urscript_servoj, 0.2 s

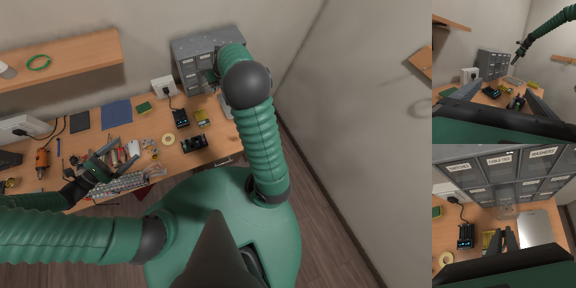R joints -20 34 -32 96 39 35 142, 628 -209 233, 41 5 -91, 11 -99 0, 12. L joints 58 45 5 120 65 87 14, 411 271 254, 53 -84 -12, -85 -53 -3, 110. Torso joints 628. Base. Camera 85 -18 839, 34 -13 -93, -35 -94 0
servoj([-0.3498, 0.6002, -0.5520, 1.6672, 0.6815, 0.6132, 2.4755]) # right
rq_move(227) # right
servoj([1.0134, 0.7769, 0.0798, 2.0905, 1.1409, 1.5129, 0.2429]) # left
rq_move(0) # left
set_torso([0.628])
set_base([0.000, 0.000, 0.0000])

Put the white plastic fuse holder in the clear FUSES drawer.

servoj([-0.2596, 0.7314, -0.5043, 1.4354, 0.7056, 0.7000, 2.4350]) # right
rq_move(254) # right
